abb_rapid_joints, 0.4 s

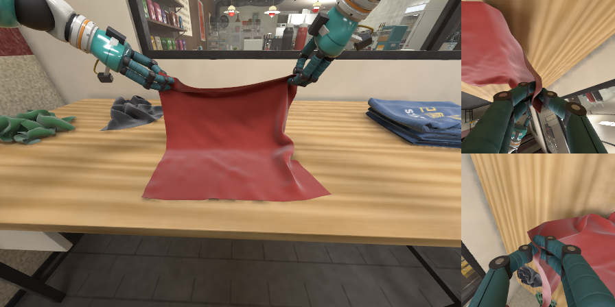R joints 63 44 -34 87 57 -77 -142, 634 -170 988, 52 25 -82, -85 1 -53, 0, tips 0 -6 145, 12 0 146, -12 2 147. L joints 67 55 -54 68 -59 51 8, 639 170 983, 35 -74 -58, 92 17 35, 0, tips 0 6 146, 12 -4 148, -12 -4 148. Torso joints 486. Base. Head 0 35. Camera 196 0 1060, 82 0 -57, 0 -100 0
T_ROB_R: MoveAbsJ [63.0,43.8,-34.0,86.6,56.8,-77.0,-141.9], vmax, fine, tool0;
T_ROB_R: g_MoveTo 0.0;
T_ROB_R: Set_thumb [0.0,-5.9,145.3];
T_ROB_R: Set_index [11.5,0.4,146.0];
T_ROB_R: Set_middle [-11.5,1.6,146.7];
T_ROB_L: MoveAbsJ [67.4,55.1,-53.8,67.8,-59.0,51.0,8.2], vmax, fine, tool0;
T_ROB_L: g_MoveTo 0.0;
T_ROB_L: Set_thumb [0.0,5.7,145.8];
T_ROB_L: Set_index [11.5,-4.4,147.6];
T_ROB_L: Set_middle [-11.5,-4.0,147.6];
Set_torso [486.2];
Set_base [0.0,0.0,0.0];
Set_head [0.0,34.9];

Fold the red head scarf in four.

T_ROB_R: MoveAbsJ [62.8,45.0,-33.4,89.4,57.3,-78.8,-140.0], vmax, fine, tool0;
T_ROB_R: Set_thumb [0.0,7.1,138.8];
T_ROB_R: Set_index [11.5,-8.1,141.5];
T_ROB_R: Set_middle [-11.5,-7.9,141.2];
T_ROB_L: MoveAbsJ [67.0,56.8,-53.4,70.6,-58.4,51.0,9.1], vmax, fine, tool0;
T_ROB_L: Set_thumb [0.0,-8.3,138.8];
T_ROB_L: Set_index [11.5,8.1,141.6];
T_ROB_L: Set_middle [-11.5,7.5,141.6];
Set_head [-0.1,34.9];
